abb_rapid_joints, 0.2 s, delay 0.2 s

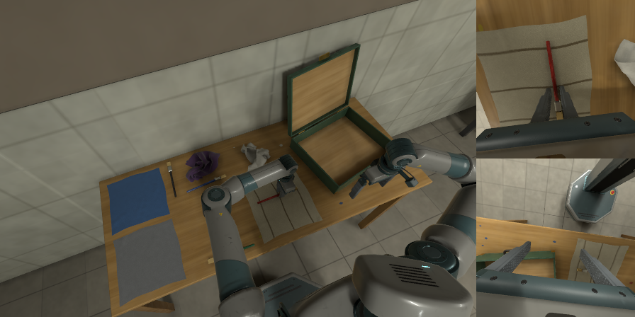R joints 57 72 -39 141 -81 109 -114, 371 -368 249, 0 0 -100, 0 100 0, 128. L joints 78 0 -98 80 79 -80 -9, 571 -113 27, -1 0 -100, 100 0 -1, 22. Torso joints 737. Base. Camera 139 231 1168, 52 -16 -84, -36 -93 -4
T_ROB_R: MoveAbsJ [57.4,72.4,-39.4,141.1,-80.8,109.3,-114.0], vmax, fine, tool0;
T_ROB_R: g_MoveTo 128.0;
T_ROB_L: MoveAbsJ [77.6,0.5,-98.5,80.0,79.1,-79.7,-8.6], vmax, fine, tool0;
T_ROB_L: g_MoveTo 22.0;
Set_torso [737.3];
Set_base [0.0,0.0,0.0];

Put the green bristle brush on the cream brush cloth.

T_ROB_R: MoveAbsJ [57.3,72.3,-39.4,141.2,-81.0,109.3,-113.9], vmax, fine, tool0;
T_ROB_L: MoveAbsJ [80.6,6.4,-97.4,90.8,80.5,-81.8,-4.4], vmax, fine, tool0;
T_ROB_L: g_MoveTo 25.0;
Set_torso [738.3];
